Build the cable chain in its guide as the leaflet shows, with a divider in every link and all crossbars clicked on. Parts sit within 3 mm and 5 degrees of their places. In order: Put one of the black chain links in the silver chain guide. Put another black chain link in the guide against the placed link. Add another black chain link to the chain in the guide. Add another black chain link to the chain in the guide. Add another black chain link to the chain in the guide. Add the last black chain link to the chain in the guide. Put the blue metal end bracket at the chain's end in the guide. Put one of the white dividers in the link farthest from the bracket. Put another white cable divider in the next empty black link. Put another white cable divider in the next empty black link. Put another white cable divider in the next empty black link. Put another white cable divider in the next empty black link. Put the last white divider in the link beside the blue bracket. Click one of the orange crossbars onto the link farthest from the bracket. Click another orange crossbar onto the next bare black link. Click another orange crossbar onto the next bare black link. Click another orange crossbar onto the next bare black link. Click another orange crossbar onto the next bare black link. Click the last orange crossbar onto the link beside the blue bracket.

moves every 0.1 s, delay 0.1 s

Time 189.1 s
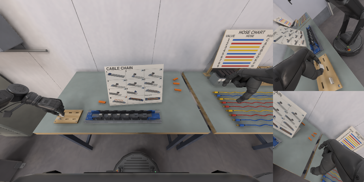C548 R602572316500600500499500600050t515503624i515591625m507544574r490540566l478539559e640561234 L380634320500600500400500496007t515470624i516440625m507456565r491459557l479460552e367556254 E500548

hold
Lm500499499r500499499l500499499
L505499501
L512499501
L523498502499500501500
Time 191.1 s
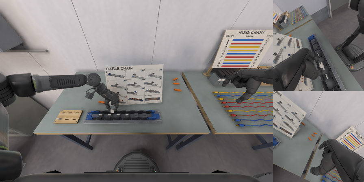C548 R602573316500600500499500600050t515503624i515591625m507544574r490540566l478539559e639561233 L466628327485596477401484498007t515470624i516440625m507455563r490457556l478458551e390551294 E500548

L559499504496500502500e549500532
L556501503497500502500e548504527
L549504503498500502500e544504521
L539508502498500501500t503487496e538506515
L528511502
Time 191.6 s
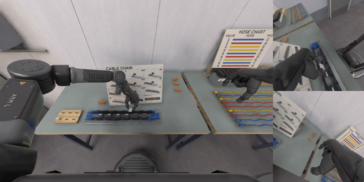C548 R602572316500600500499500600050t515503624i515591625m507544574r490540566l478539559e639561233 L494628329481594471402480499007t515470624i516440625m507455563r490457556l478458551e414550310 E500548

L516514500499499500500
L508512500
L502508499
L500504500
L499502500
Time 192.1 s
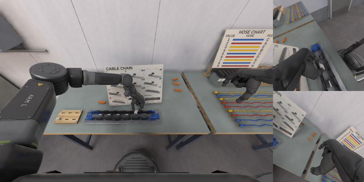C548 R602572316500600500499500600050t515503624i515591625m507544574r490540566l478539559e639561233 L501635330481593469402479498007t517469624i516440626m507455563r490457556l478458551e423555313 E500548

hold
hold
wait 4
L498499498t500487497
hold
L498499499
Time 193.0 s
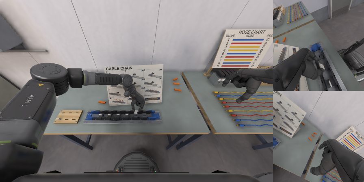C548 R602572316500600500499500600050t515503624i515591625m507544574r490540566l478539559e639561233 L501635329481593469402480498007t517469624i516440626m507455563r490457556l478458551e423556313 E500548

hold
hold
hold
L499506499502503499500
L499512498504505499500
L499516498503505499500
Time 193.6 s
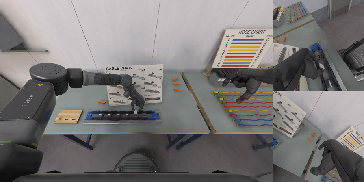C548 R602572316500600500499500600050t515503624i515591625m507544574r490540566l478539559e639561233 L501637329481594471402480500007t516469624i516440626m507455563r490457556l478458551e423557313 E500548

L499515499
L499513500
L500509499
L500505500
L500503500
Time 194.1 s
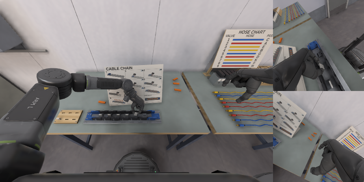C548 R602572316500600500499500600050t515503624i515591625m507544574r490540566l478539559e639561233 L501643329480594473402481503007t516469624i516440626m507455563r490457556l478458551e424561313 E500548

L500502501
L501501501501500500500
L501501500502500500500e505495502
L501500499505500500500e501492501
L500500496511499499500e497486501
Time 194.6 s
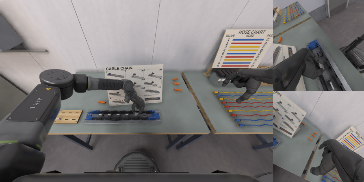C548 R602572316500600500499500600050t515503624i515591625m507544574r490540566l478539559e639561233 L502645330480595475402481503007t516469624i516440626m507455563r490457556l478458551e425561313 E500548

L498500493516499497500
L495500491518499493500
L494500491517499489500
L494501494510500488500
L495502497503500490500
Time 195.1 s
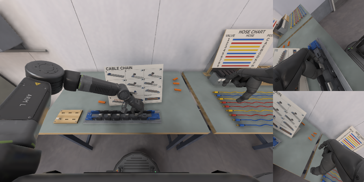C548 R602572316500600500499500600050t515503624i515591625m507544574r490540566l478539559e639560234 L501645328491600502400491497007t516469624i516440626m507455563r490457556l478458551e417553311 E500548

hold
L499501500
hold
hold
hold
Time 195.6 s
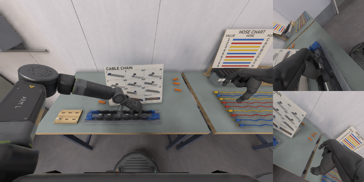C548 R602572316500600500499500600050t515503624i515591625m507544574r490540566l478539559e639561233 L501646328497600502400497497007t516470624i516440625m507455563r490457556l478458551e415555310 E500548

hold
Lt501490497i501510496
Lt500497499i500504499
Lt500501500i500499500
Lt500501500i500499500
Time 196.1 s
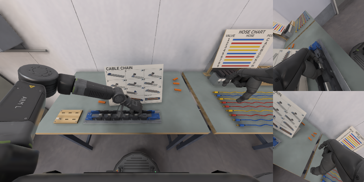C548 R602572316500600500499500600050t515503624i515591625m507544574r490540566l478539559e639561233 L501646328497600502400497497008t516470624i516439625m507455563r490457556l478458551e415555310 E500548

Lt500502500i500498500
Lt500502500i500498500
Lt500506500i500493500m500500502r500501502l500501501
Lt500506500i500492500r500503503
Li499493500m500502507r500502506l501502505
Lm500502508r500501504l501501504
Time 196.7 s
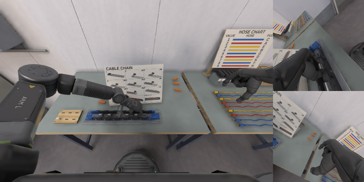C548 R602572316500600500499500600050t515503624i515591625m507544574r490540566l478539559e639561233 L500646328497600502400497497020t516478624i516430626m507455565r490460559l478459552e415555310 E500548

Lm499501508r500500503l501501506
Lr500500502l500501504
Lr500500502l500501504
L499498500m500500502r500500502l500500502
L499497500r500500502
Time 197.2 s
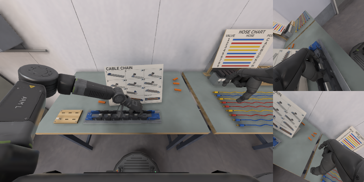C548 R602572316500600500499500600050t515503624i515591625m507544574r490540566l478539559e639560234 L501646328497600502400497497021t515478624i515428626m506457573r490460563l478461559e415555310 E500548

L499491500m500500501r500500502
L498483499r500500502
L494473499e491481496
L487467498e483478492
L470468498e469482484
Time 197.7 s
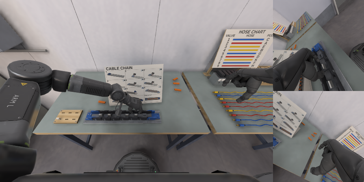C548 R602572316500600500499500600050t515503624i515591625m507544574r490540566l478539559e639560233 L498636328497600502400497497021t516478624i515428626m506457574r490460566l479461560e411548308 E500548

L453474497e455490474
L442483497e448498466
L439492496e450505462
L438496496499500499500e454507459
L439500497e462507460
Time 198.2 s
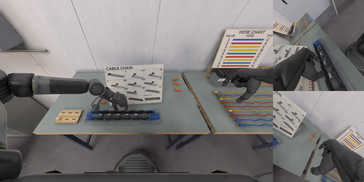C548 R602572316500600500499500600050t515503624i515591625m507544574r490540566l478539559e640561234 L471628326498600502400498497021t516478624i515428626m506457574r490460566l479461560e387548291 E500548

L439501497
L439500497
L439500497
L438501498499500500500e480504463
L438501497e484502466
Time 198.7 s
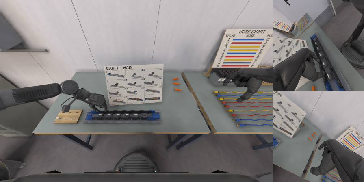C548 R602572316500600500499500600050t515503624i515591625m507544574r490540566l478539559e640561234 L439628324499600502400499497021t516478624i515428626m506457574r490460566l479461560e372551269 E500548

L439500498e487501469
L439501497499500500500e490503473
L439501498e493502477
L439501498e495502482
L439501497e496501487
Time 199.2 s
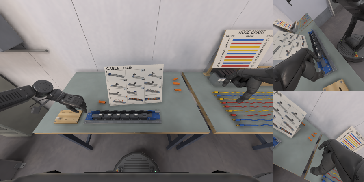C548 R602572316500600500499500600050t515503624i515591625m507544574r490540566l478539559e640561234 L407629322500600501400500497021t516478624i515428626m506457574r490460566l479461560e367553255 E500548

L440502498499500500500
L440503498
L444505498
L448507498
L458511499
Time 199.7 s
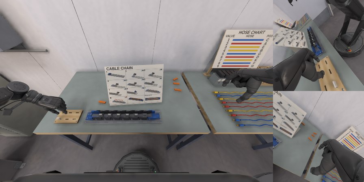C548 R602572316500600500499500600050t515503624i515591625m507544574r490540566l478539559e640561234 L380631320501600501400501496021t516478624i515428626m506457574r490460566l479461560e367554253 E500548

L466514499
L478515500
L488513500
L496510500
L499506500
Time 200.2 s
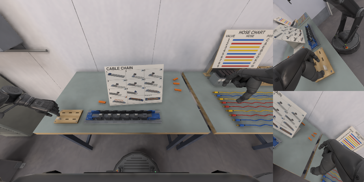C548 R602572316500600500499500600050t515503624i515591625m507544574r490540566l478539559e640561234 L367638319500600500400500497021t516478624i515428626m506457574r490460566l479461560e369557259 E500548

L500503500
hold
hold
L501500500
Le500497503
hold
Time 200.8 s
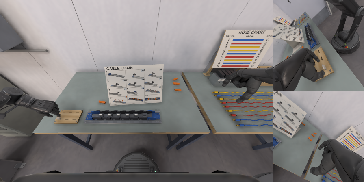C548 R602572316500600500499500600050t515503624i515591625m507544574r490540566l478539559e640561234 L367639319500600501400500497021t516478624i515428626m506457574r490460566l479461560e369558260 E500548

hold
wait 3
L501499501
L502499501
hold
hold
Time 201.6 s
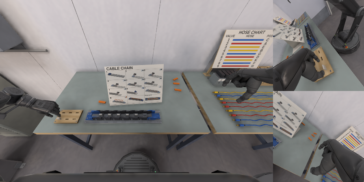C548 R602572316500600500499500600050t515503624i515591625m507544574r490540566l478539559e640561234 L367639320500600500400500497021t516478624i515428626m506457574r490460566l479461560e369557260 E500548

hold
L500504500500499500500
L500509500
L500512500
L500512500
L500510500
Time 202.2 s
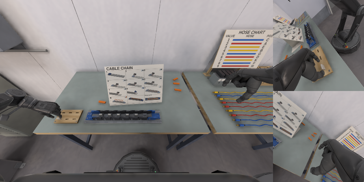C548 R602572316500600500499500600050t515503624i515591625m507544574r490540566l478539559e640561234 L367643320500600500400500496021t516478624i515428626m506457574r490460566l479461560e370558262 E500548

L501508500
L501505500
L501503500
L500501500
hold
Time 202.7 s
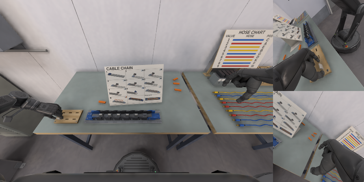C548 R602572316500600500499500600050t515503624i515591625m507544574r490540566l478539559e640561234 L367647319500600500400500496021t516478624i515428626m506457574r490460566l479461560e370560263 E500548

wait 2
Lt500495500i500506500
hold
Lt499495500i500506500
Lt499496500i500506500
Lt499496500i500506500
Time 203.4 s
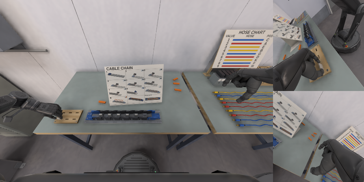C548 R602572316500600500499500600050t515503624i515591625m507544574r490540566l478539559e640561234 L367647319500600500400500496012t515473624i515435626m506457574r490460566l479461560e370560263 E500548

Lt500496500i500506500
Lt500496500i500506500
Lt501498500i501504499
Lt501493498i502509497m500500498r500500498l500500499
Lt501487496i502514495m500500497r500500497l501500497
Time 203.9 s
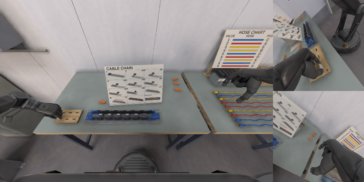C548 R602572316500600500499500600050t515503624i515591625m507544574r490540566l478539559e640561234 L367647319500600500400500496008t515471625i516439626m506457574r490460566l478461559e370560263 E500548

L500497500t501485495i502514495m500500497
L501493500t501484496i502515495m500500497r500500497
L501488501t501485496m500500497r500500497l501500498
L500484500m500500497l500500498
L500484500m500500497r500500497l500500498
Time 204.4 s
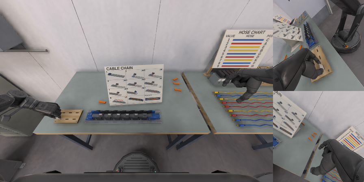C548 R602572316500600500499500600050t515503624i515591625m507544574r490540566l478539559e640561234 L367644320500600501400500496007t515470624i515440626m506456570r490460561l479461556e370559262 E500548

L500485500m500500497l500500498
L501484501m500500497r500499497l500499498
L501482501
L500486500m500500497l500499498
L501491500
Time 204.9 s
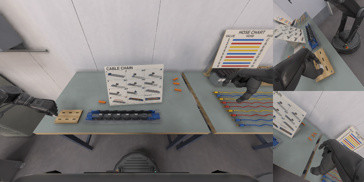C548 R602572316500600500499500600050t515503624i515591625m507544574r490540566l478539559e640561234 L367635320500600501400500496007t515470624i515440626m506456565r490459558l479459553e368556258 E500548

L501495500m500499498r499499499l500499498
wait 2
Lm500500499r500499499
hold
L505499500
L513499501
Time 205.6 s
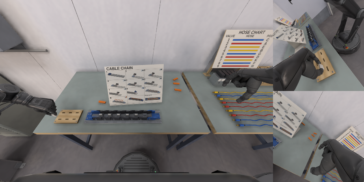C548 R602572316500600500499500600050t515503624i515591625m507544574r490540566l478539559e640561234 L368634320500600500400500496007t515470624i515440626m506455563r490458556l478458551e368556257 E500548

L523498502500500501500
L534497502499500501500
L546496503498500501500
L556496503498500501500
L561495504497500502500
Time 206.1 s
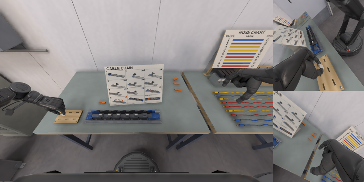C548 R602572316500600500499500600050t515503624i515591625m507544574r490540566l478539559e640561234 L384633321498600498400498496007t515470624i515440626m506455563r490458556l478458551e367555255 E500548

L563495504497500502500
L563495504497500502500e504496516
L563496504496500502500e508496524
L563496504496500502500e511497530
L562496504496500502500e513496532
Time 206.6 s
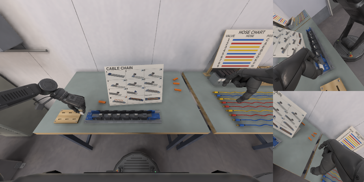C548 R602572316500600500499500600050t515503624i515591625m507544574r490540566l478539559e640561234 L419631323494599491400493496007t515470624i515440626m506455563r490458556l478458551e370553265 E500548

L563495504496500502500
L563495504496500502500
L563496503496500502500e525497541
L562496503496500502500e530496542
L562496504496500502500e536495543
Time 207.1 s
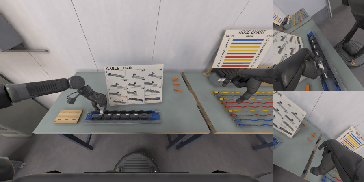C548 R602572316500600500499500600050t515503624i515591625m507544574r490540566l478539559e640561234 L452629325489598484401488497007t515470624i515440626m506455563r490458556l478458551e382551285 E500548

L562496504496500502500e539496541
L563495504496500502500e543495539
L562495504497500502500e547495536
L562496503497500502500e550498533
L562498502497500502500e553501529
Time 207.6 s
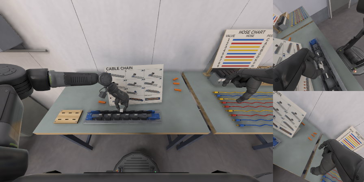C548 R602572316500600500499500600050t515503624i515591625m507544574r490540566l478539559e639561233 L484627327484596477401484499007t515470624i515440626m506455563r490458556l478458551e405549305 E500548

L560498503497500501500e553501524
L555502503498500501500e553505520
L548504502499500501500e548508514
L540508501499500500500e541510510
L528512501499500500500
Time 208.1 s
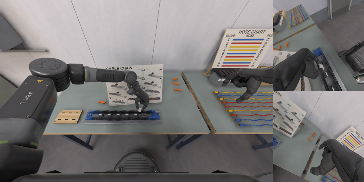C548 R602572316500600500499500600050t515503624i515591625m507544574r490540566l478539559e639561233 L511629329482594472402481500007t515470624i515440626m506455563r490458556l478458551e430552315 E500548

L516513501
L508512500
L502509499
L500505499
hold
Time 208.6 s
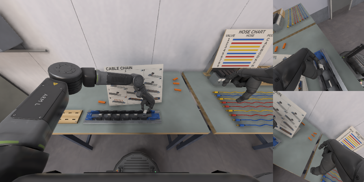C548 R602572316500600500499500600050t515503624i515591625m507544574r490540566l478539559e639560234 L517634329482594472402481500007t515470624i515440626m506455563r490458556l478458551e435557316 E500548

L499500499
hold
hold
L499499500
hold
hold
Lt502485495r500499500
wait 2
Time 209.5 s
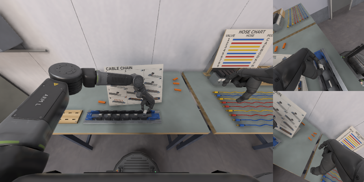C548 R602572316500600500499500600050t515503624i515591625m507544574r490540566l478539559e639560233 L517635329482594472402481500007t515469624i515440626m506455563r490458556l478458551e435557316 E500548

L498499499
L497499498
hold
hold
hold
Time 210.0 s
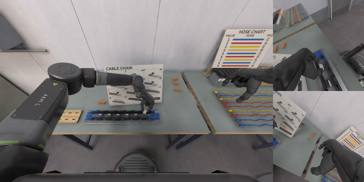C548 R602572316500600500499500600050t515503624i515591625m507544574r490540566l478539559e639560233 L516635329482594472402481500007t515469624i515440626m506455563r490457556l478458551e435557316 E500548

L499506500499500499500
L499512500498501499500
L499516500498501499500
L499515499
L499512499
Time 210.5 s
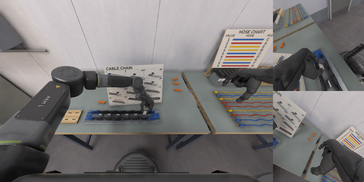C548 R602572316500600500499500600050t515503624i515591625m507544574r490540566l478539559e639560233 L516639329483594470402482501007t515469624i515440626m506455563r490457556l478458551e436561315 E500548

L499509499
L499506500
L500503500
L501501501
L501501501
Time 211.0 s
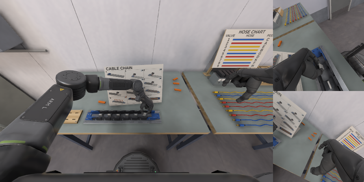C548 R602572316500600500499500600050t515503624i515591625m507544574r490540566l478539559e639560234 L516644329483594470402482501007t515469624i515440626m506455563r490457556l478458551e436565315 E500548

L501501501502500500500e504496501
L501500499505500500500
L500500496511499499500
L498500493516499497500
L495500491518499493500e481485499
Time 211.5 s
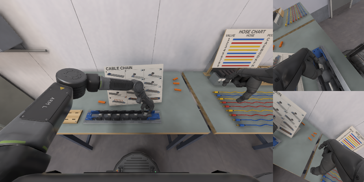C548 R602572316500600500499500600050t515503624i515591625m507544574r490540566l478539559e639560233 L517645329483596477402482499007t515469624i515440626m506455563r490457556l478458551e437562315 E500548

L494501491517499488500e476491497
L494502494510500488500e479502496
L495501497504500491500
L497501499
L498502499
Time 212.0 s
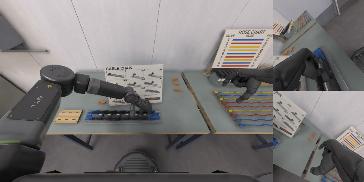C548 R602572316500600500499500600050t515503624i515591625m507544574r490540566l478539559e639560234 L516646328498600499400498495007t515469624i515440626m506455563r490457556l478458551e427559314 E500548

hold
hold
hold
Lt502489497i502512496
Lt501496499i501504499
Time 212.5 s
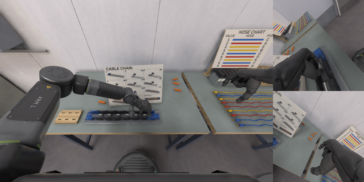C548 R602572316500600500499500600050t515503624i515591625m507544574r490540566l478539559e639561233 L516647327499600500400499495007t515469624i515440626m506455563r490457556l478458551e426559314 E500548

Lt500501500i500499500
Lt500501500i500499500
Lt500502500i500498500
Lt500502500i500498500
Lt500506500i499493500m500500502r500501501l500501501
Lt500507500i499491499r500502504
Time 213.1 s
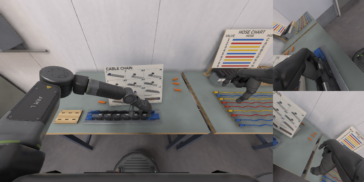C548 R602572316500600500499500600050t515503624i515591625m507544574r490540566l478539559e639561233 L515647327499600499400499495013t515473624i515435626m506455563r490457556l478459551e426559314 E500548

Lt500505500m500501507l500501504
Lt500502500m500501504r500501507
Li500499500m500500506l501501506
L500498500m500500502r500500504
L499497500m500500502r500500502l501501504
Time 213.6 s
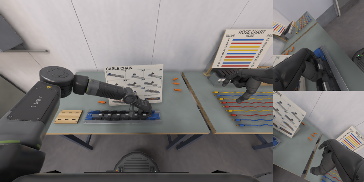C548 R602572316500600500499500600050t515503624i515591625m507544574r490540566l478539559e639561233 L516647327499600499400499495021t515478624i515428625m506456570r490459564l479461557e426559314 E500548

L499492500m500500502r500500502l500500502
L499487499
L499479499m500500502
L499472499m500500502
L499471500m500500502
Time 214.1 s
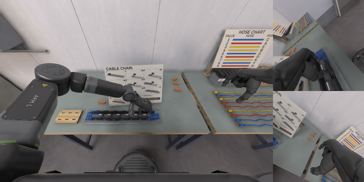C548 R602572316500600500499500600050t515503624i515591625m507544574r490540566l478539559e639561233 L516639327499600500400499495021t515478624i515428625m506456573r490459566l478461559e424554313 E500548

L499475500
L499482499e497489499
L499488499e499492500
L499494499e501495500
Le500499500
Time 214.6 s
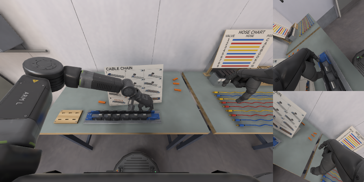C548 R602572316500600500499500600050t515503624i515591625m507544574r490540566l478539559e639561233 L516631327499600500400499495021t515478624i515428625m507456574r490459566l478461559e423550313 E500548

hold
hold
hold
L490500501500501499500t500506500i500494500
L480500503t500512500i500489500
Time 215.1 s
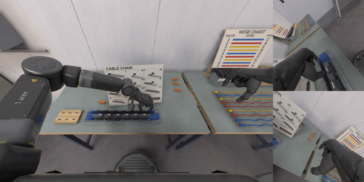C548 R602572316500600500499500600050t515503624i515591625m507544574r490540566l478539559e639560234 L515630327499600499400499495021t515478624i515428625m507456574r490459566l478461559e422549313 E500548

L468501507502502500500t500516500i500484500e475502491
L460501510503503500500t500518500i500483500e469502488
L449502515505504500500t500515500i500485500e461508482
L442504519506505500500e458512478
L438505522506506500500e458514474
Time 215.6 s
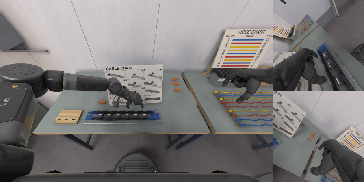C548 R602572316500600500499500600050t515503624i515591625m507544574r490540566l478539559e639561233 L493632334500600506400500502057t515502624i515403625m506456574r490459566l478461559e403553304 E500548

L438505522506507500500e462514473
L438503523507507499500e467513473
L439505522507507499500e472513474
L438505523507506499500e477510477
L439506522506506500500e482509480
